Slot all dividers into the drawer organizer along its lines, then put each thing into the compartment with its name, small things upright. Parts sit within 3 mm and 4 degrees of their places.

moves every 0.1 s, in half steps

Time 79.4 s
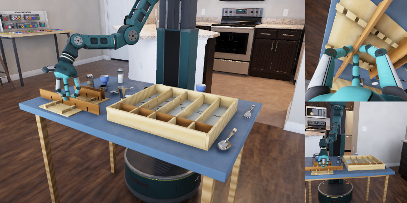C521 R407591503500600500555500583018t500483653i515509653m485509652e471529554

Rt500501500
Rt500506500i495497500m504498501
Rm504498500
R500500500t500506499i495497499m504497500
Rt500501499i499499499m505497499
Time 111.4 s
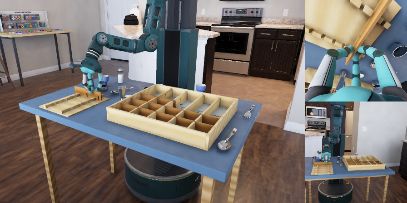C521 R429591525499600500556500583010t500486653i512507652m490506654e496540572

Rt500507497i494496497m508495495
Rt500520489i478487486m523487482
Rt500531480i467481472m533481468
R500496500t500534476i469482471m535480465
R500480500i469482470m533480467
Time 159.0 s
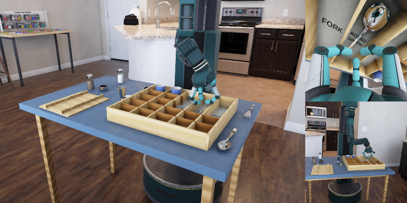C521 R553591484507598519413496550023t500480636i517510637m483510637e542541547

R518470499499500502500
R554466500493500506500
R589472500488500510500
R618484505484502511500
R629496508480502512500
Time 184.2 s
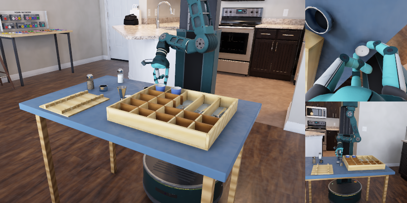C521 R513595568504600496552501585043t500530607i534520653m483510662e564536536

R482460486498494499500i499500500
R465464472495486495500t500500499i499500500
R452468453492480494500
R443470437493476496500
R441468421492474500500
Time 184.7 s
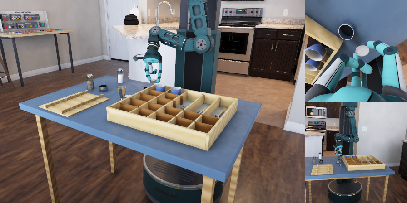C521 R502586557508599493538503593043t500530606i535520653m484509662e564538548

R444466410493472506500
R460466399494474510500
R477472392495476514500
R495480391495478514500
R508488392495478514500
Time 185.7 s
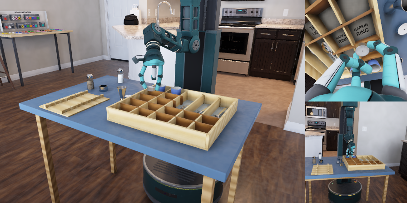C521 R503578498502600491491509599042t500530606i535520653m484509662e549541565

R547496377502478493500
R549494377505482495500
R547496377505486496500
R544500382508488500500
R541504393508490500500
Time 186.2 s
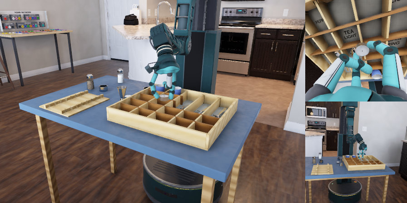C521 R516578467506600498477503597043t500530606i535520653m484509661e536540545

R533512418504494501500
R522518446502498501500
R512512474
hold
hold
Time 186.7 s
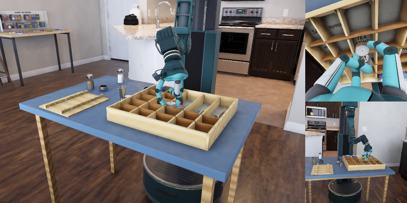C521 R521580457505600500475501597043t500530606i535520653m484509661e534537534

hold
hold
R498520501500498500500
R497538503
R497546503
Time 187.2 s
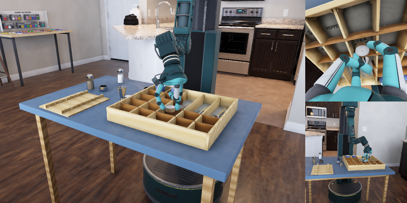C521 R520585457505600501474501597042t500530606i535520653m484509661e534538535

R498544501499500502500
R500536500
R502526501
R500514500
Rt500500501
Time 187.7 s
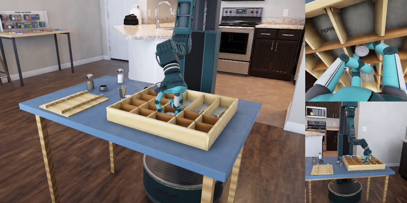C521 R520592457504600500474501597042t500530606i533519653m483510662e535538536

Ri501500500
Rt500500499m502498499
Rt500500499i504502500m501500500
hold
Rt500500501i505503501m501500500
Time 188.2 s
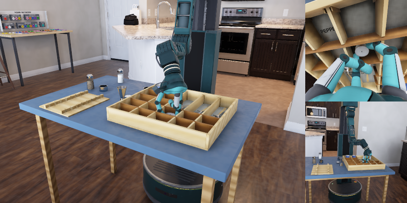C521 R520592457504600500474501597043t500530606i533519653m482511662e535538536

hold
hold
hold
hold
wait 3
R499482504
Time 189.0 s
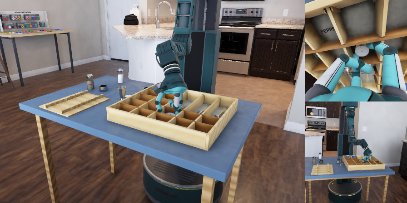C521 R520592457504600500474501597043t500530607i534519653m482510662e535538536

R497460505
R486448508499502498500i503501499
R469450515499506498500t500500499i502501499
R436460532496510499500i502501499
R406472551494516500500i502501499
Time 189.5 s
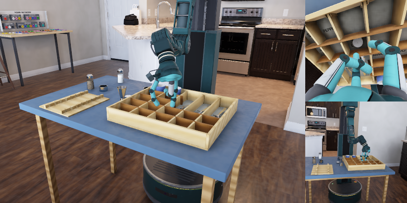C521 R513581460505600498478503598046t500530606i538522653m483510662e533538538

R386480562492520500500t500500501i502501500
R379482566492522502500
R379484566492522502500
R379484566493522504500
R381482566491522505500t500500499
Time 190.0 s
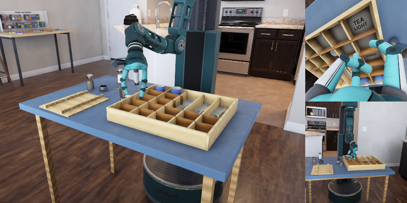C521 R482576478502599489497511599048t500530607i540523653m483510662e527539544

R382482570493524504500
R387486579495526505500
R393492587497526505500t500500501
R409502598501526502500t500500501
R420510609504526499500
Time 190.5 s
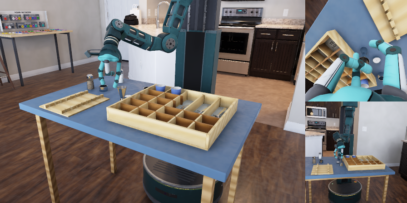C521 R453573499497599484520516597048t500530607i540523653m483510662e517537549

R437520619507526496500
R451526623509524493500t500500499
R462530627511520493500
R467532627511520493500
R470532624511518493500t500500501
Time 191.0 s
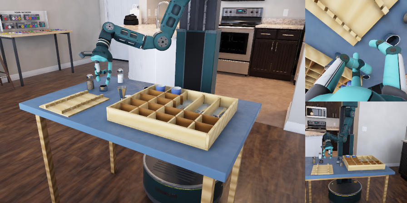C521 R440580533500600492540508591048t500530606i540523653m483510662e512536558

R474530615509516493500
R479528589507514496500
R487528558505510496500
R495518528t500499499
R498506509
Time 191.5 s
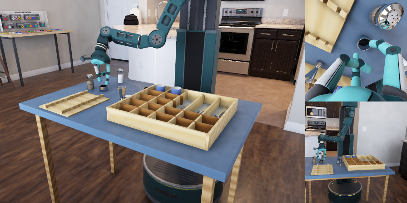C521 R436587553504600496550502587047t500530607i540523653m483510662e508534563

Rt500500499
hold
Rt500500501
hold
Ri505503500
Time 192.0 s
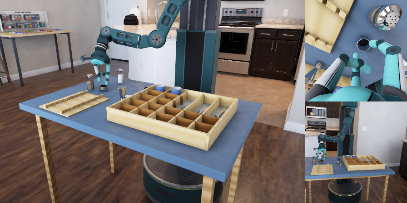C521 R435587553504600496550501587047t500529607i540523653m483510662e508534563

Rt500500499
Ri505503500
Ri505503500
Rt500500501i505503500
Rt500500501i505503500
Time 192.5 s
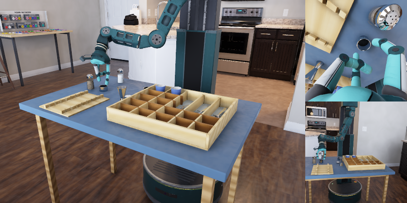C521 R435587553504600496550501587053t500529606i547527653m483510662e508534563

Ri504502500
hold
Rt500500499
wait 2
R499518498500502500500t500500501
R501534498502504499500t500500501
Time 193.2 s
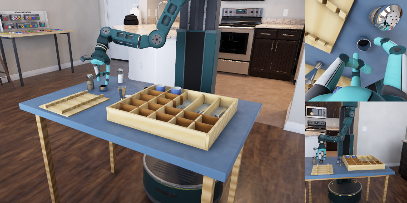C521 R435589553504600496550501587056t500529606i551529653m483510662e508534563

R502536499502504499500
R500530500
R500518500t500500499
hold
hold
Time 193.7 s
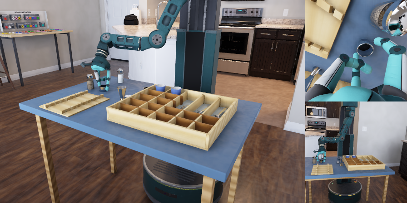C521 R436595553504600497552501586056t500529606i551529653m483510662e508534563

Rt500500501
Rt500500501
Ri494496500
hold
Rt500500499i494496500
Ri494496500
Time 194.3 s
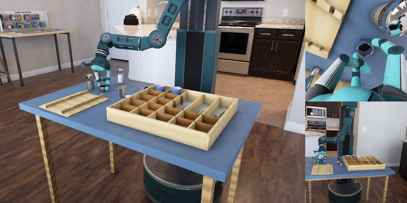C521 R436595553504600497552501586051t500529606i545526653m483510662e508534563

Ri494496500
Rt500500501i494496499
Rt500500501i494497499
Ri494497499
hold
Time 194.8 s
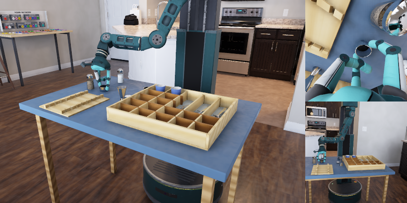C521 R436595553504600497552501586047t500529607i539522652m482510662e508534563

Rt500500499i495497500
hold
hold
R500480500t500500501m503498499
R505464495500498500500
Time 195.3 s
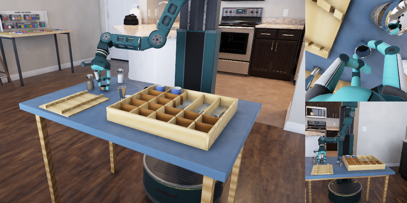C521 R436593553504600497552501586047t500530606i537521653m481511662e508534563

R526460474500490500500
R551466451501482498500
R575472427501474498500
R590476413501468498500
R597476409501464498500
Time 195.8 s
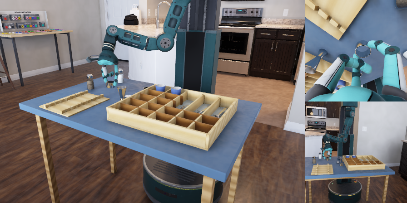C521 R450585539505600499535499594047t500530607i537521653m481511662e519538559

R600476410501464498500
R600476412499466496500
R601476414499466496500
R600476412499464498500
R600478410498462499500
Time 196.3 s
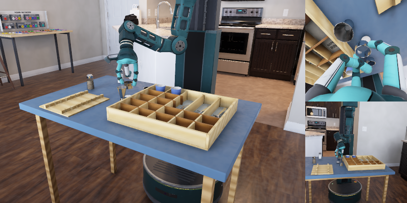C521 R477578516506600502504498600047t500529607i537521653m481511662e532541555

R590482407496462499500
R576490408496464499500
R552504425496472501500
R532516450496482499500
R515514473496492499500
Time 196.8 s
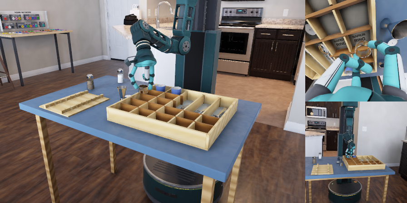C521 R494577496505600501476500597047t500530607i537521653m481511662e535541553

hold
hold
hold
hold
R498522501500498500500
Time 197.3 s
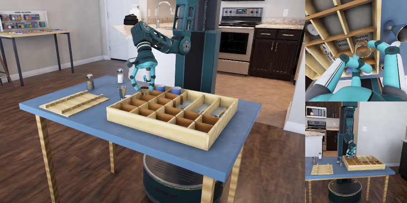C521 R495578494505600500475501597047t500530607i537521653m481511662e535541553

R499546502
R499556502
R501554502500500500500
R500544500
R500532500
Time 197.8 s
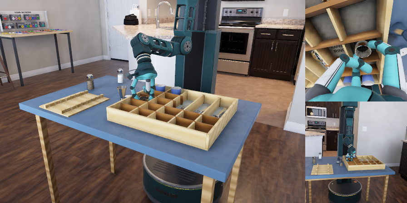C521 R495591495505600500474501597047t500530607i537521653m481511662e537541554

R500516500500500500500
Ri498499500m504498499
hold
hold
Ri506503501m500500501
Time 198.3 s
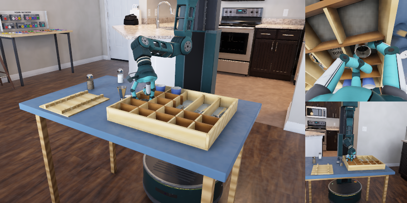C521 R495593495505600500474501597047t500529607i536521653m480511662e537541554

Rt500500499
Ri506504501m501500499
hold
Ri504503500
Ri503502499
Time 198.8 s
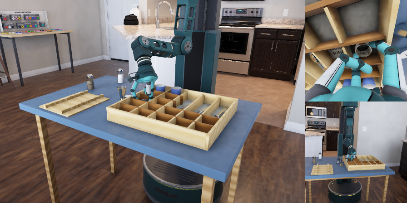C521 R495593495505600500474501596047t500530606i539523654m483510662e537541554

hold
hold
Ri502501499
Rt500500499i503502499
hold
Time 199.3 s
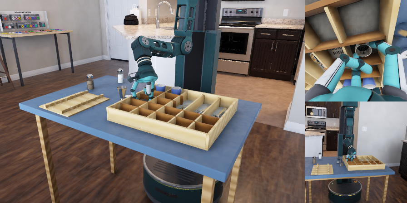C521 R495593495505600501474501596047t500530606i539523653m483510662e537541554

hold
R496482501
R497462503
R496444507
R499438519499502498500i506503500m501499500
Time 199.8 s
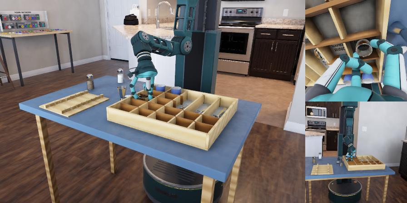C521 R495586495505600500474501597048t500529605i542524653m485509662e537541554

R500448552499506498500
R500466589499512496500t500500501i502501500
R500482612499514498500
R500492622501516498500t500500501
R503498626502518499500
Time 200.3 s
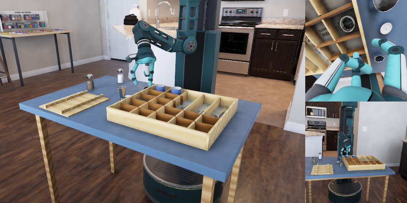C521 R495578518507600498484503599050t500530606i546526653m485508662e546541561

R507504623502518501500
R513522608504516501500t500500499
R517538591504516501500
R515546562502512501500
R510544535502506501500t500500501
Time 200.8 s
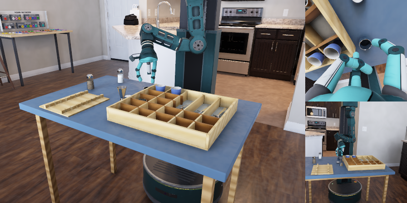C521 R498584544506600498499502600050t500530605i546526653m485508662e559540558

R504528515
hold
hold
Rt500500499
Ri506504500
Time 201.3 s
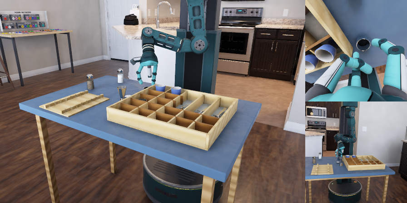C521 R498587546505600499499501600050t500530606i546526653m485508662e560540558

hold
Rt500500501i506504500
hold
hold
hold
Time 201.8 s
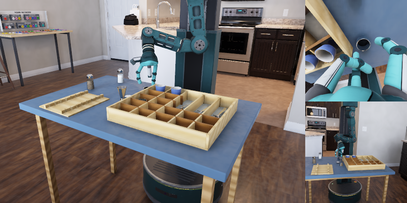C521 R498587546505600499499501600055t500530606i553530653m485508662e560540558

Rt500500499
hold
hold
Rt500500501
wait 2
R504518501500498500500
R507534502500494500500t500500499
